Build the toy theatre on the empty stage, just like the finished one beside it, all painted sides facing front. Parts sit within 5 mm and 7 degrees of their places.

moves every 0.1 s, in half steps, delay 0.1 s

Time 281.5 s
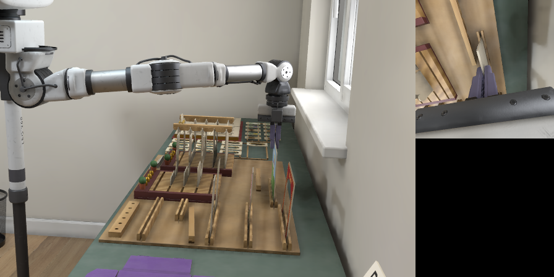C512 R554588663500600499600500492002e473535622

R454444504
R424464509498500500500
R398486510496500503500
R381502513494500503500
R377504513
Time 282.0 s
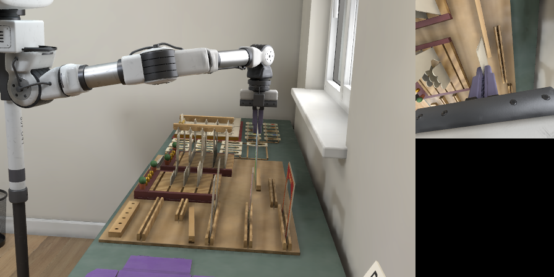C512 R534582664500600497600500492002e469527603

R381504513496500503500
R389502512496500503500
R411502511
R436504507
R466508505
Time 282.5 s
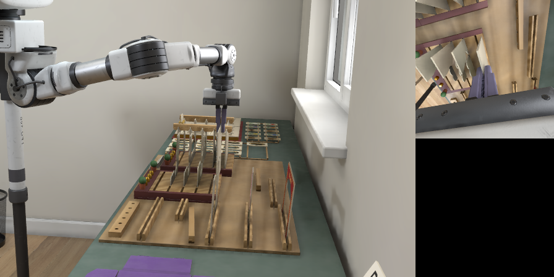C512 R509583667500600494600500493002e464522592

R486514502
R498512502
hold
hold
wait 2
R500504500
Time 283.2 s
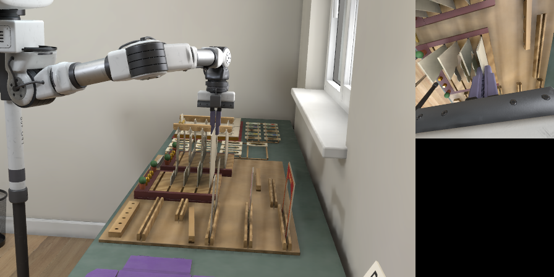C512 R508585667499600494600500492002e465523591

R500510500498500500500
R500516500
R500518502
R499514506
R499508510
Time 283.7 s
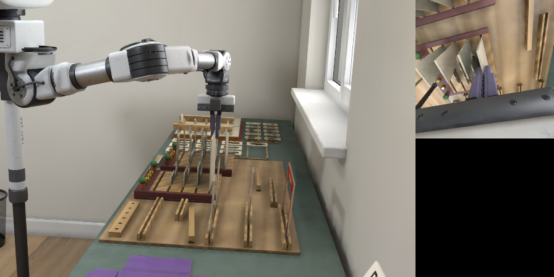C512 R508588667499600494600500493002e465525592

R501508504504500499500
R501514494508500499500
R498518488510500499500
R501518490
R503512494503500504500
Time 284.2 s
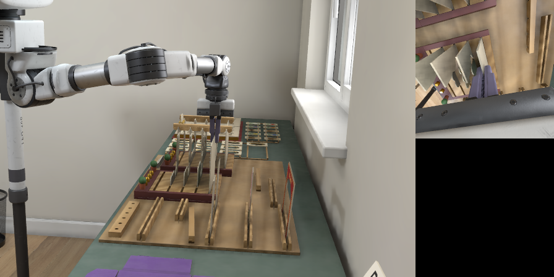C512 R508592666500600498600500493002e464527588

R508506497501500508500
hold
hold
hold
R502502500500500500518
